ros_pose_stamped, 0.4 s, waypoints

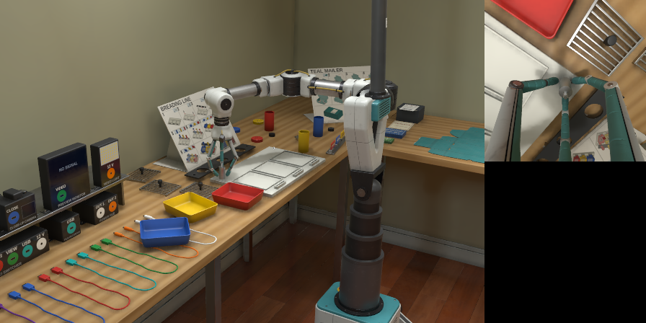R 561 145 895, 0 0 -100, 100 8 0, 33, tips 0 -23 199, 20 12 199, -20 11 199. Base. Camera -685 2014 1794, 49 -80 -35, -85 -53 0
pose: {position: {x: 0.5614, y: 0.1448, z: 0.8945}, orientation: {x: 0.680, y: 0.734, z: 0.000, w: 0.000}}
gripper: {position: 0.0326}
thumb: {thumb_x: 0.0000, thumb_y: -0.0227, thumb_z: 0.1993}
index: {index_x: 0.0196, index_y: 0.0116, index_z: 0.1994}
middle: {middle_x: -0.0195, middle_y: 0.0113, middle_z: 0.1992}
base: {forward: 0.0000, left: 0.0000, turn_left: 0.000}

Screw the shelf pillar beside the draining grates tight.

pose: {position: {x: 0.5619, y: 0.1449, z: 0.8946}, orientation: {x: 0.456, y: 0.890, z: 0.001, w: -0.001}}
gripper: {position: 0.0085}
thumb: {thumb_x: 0.0000, thumb_y: -0.0156, thumb_z: 0.1988}
index: {index_x: 0.0129, index_y: 0.0076, index_z: 0.1989}
middle: {middle_x: -0.0129, middle_y: 0.0079, middle_z: 0.1987}
base: {forward: -0.0001, left: -0.0001, turn_left: 0.000}
